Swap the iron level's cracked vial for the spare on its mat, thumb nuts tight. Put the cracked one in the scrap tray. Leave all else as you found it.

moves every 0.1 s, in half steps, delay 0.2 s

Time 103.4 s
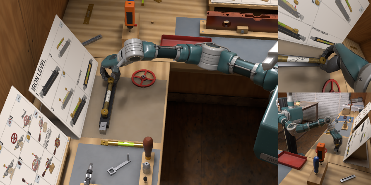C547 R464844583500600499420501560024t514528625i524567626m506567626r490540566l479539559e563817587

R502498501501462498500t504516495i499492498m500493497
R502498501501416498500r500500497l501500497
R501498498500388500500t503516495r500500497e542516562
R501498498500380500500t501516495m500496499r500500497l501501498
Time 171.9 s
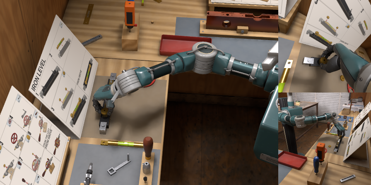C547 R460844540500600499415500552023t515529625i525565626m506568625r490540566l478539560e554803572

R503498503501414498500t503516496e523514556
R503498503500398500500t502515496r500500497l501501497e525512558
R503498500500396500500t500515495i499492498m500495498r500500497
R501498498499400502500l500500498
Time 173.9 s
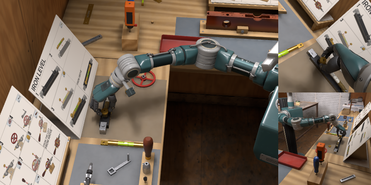C547 R460844541500600500402500482027t516527624i524568626m506569625r491541558l478540552e558806581

R501498496500610500500t499505500m500495500
R500498494500576500500t500499500m500494500
R500500497500524500500t501502499i500498499m500499499
R501502498501462498500t502509498i499495499m500496498r500500499l500500499e512504526
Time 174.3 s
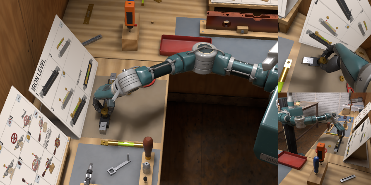C547 R460844541500600499414500552023t514529625i524567626m506565626r490540566l479539560e554804573

R504502498501418498500t502516496i499493498m500494497r500500497l500500497
R503500500500398500500
R501500498500394500500t500515496i499493498m500493498r500500497l501500497
R501500498500398500500t500515495i499492498m500493497r500500497
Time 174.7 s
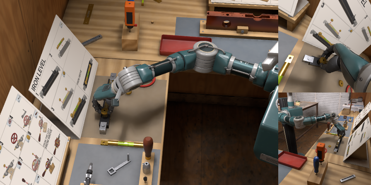C547 R460844540501600500403500524020t516530624i524565625m506565625r490541564l479539558e555805575

R503500497500404500500l501501498
R503500497499408502500t500513496i499493498r500500498l500500498
R501500496499430502500t500505499i499497499m500497499r500501500l500500499e485480474
R502500494499458502500t501499500i500501500m500500501r500500501l500499501
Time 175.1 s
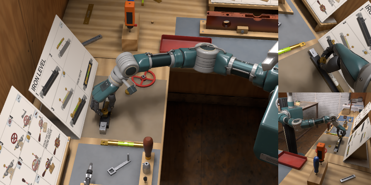C547 R460844541501600500410501457020t515531624i524565625m506565625r490540561l479540555e558810579

R503498497502510501500t501499500i500502500m500501500l500500502
R503500497500556500500t500499500i500502500m500502500
R504498498500584500500t500499500i500503500m500503500
R503498497500592500500t501497500i500504500m500504500
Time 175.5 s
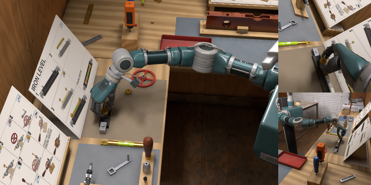C547 R460844541500600500417500444024t515528624i524566625m506566625r490540561l479539556e556807577

R500498497500594500500e495490488
R500498497500600500500t500505500i499496500m500494500r500500505l500499503e483502465
R500500497500612500500t499506500i499496500m500495500
R501498496500604500500i500496500m500494500
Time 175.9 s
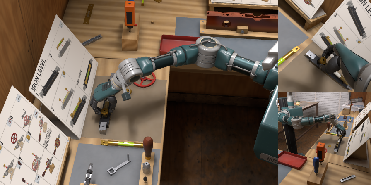C547 R460844541500600499400500503030t516526624i524570625m506570625r490540562l479540556e558804580

R501496496502564501500t501502499i500501500m500498499
R501500498503510500500t503509497i500498499m500496498r500500499l500501499
R503500500501452498500t503514496i499495499m500493497r500500497l501500497
R503498500501414498500t503516496i499493499m500492497l501501497e522516558
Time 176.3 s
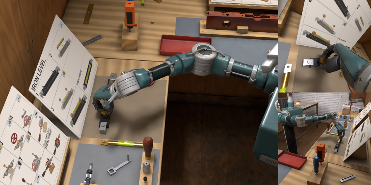C547 R460844540499600500417500556023t514529625i524567625m506566626r490540566l478539559e553803570

R503498500500398500500i499494499r500500497
R501498498500398500500t500515495r500500497l501501498
R500500497499402502500r500500497l500500498
R501498496500406500500m500492497r500500497l500500498e495508493
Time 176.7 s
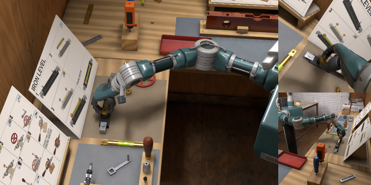C547 R460844541501600500400500503020t517531624i524566625m506565625r490540563l479540556e557805578

R501498496500410500500t499511497i499495499m500494498
R501498496500432500500t500504499i500498499m500497499r500500501
R504500495499464502500t501500500i500501500m500501500l500500501
R503498497500516500500t501500500i500502500
